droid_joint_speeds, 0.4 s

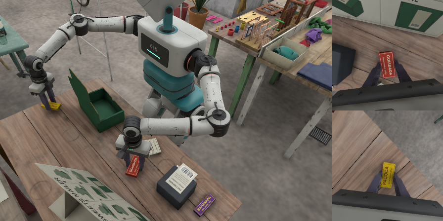R joints 98 27 -118 54 -69 76 -106, 611 -276 839, 0 0 -100, -79 -61 0, 40. L joints 85 54 -90 96 -93 86 -104, 485 294 838, 0 0 -100, 55 -83 0, 49. Torso joints 310. Base. Camera 774 745 1722, -50 -50 -71, -75 66 6

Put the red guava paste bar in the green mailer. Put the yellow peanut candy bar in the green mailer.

[0.34, 0.03, 0.00, 0.07, 0.11, 0.28, -0.29, 0.70, 0.34, -0.08, 0.09, 0.15, 0.25, 0.32, 0.13, 0.63, -0.011, 0.000, 0.000, 0.000]
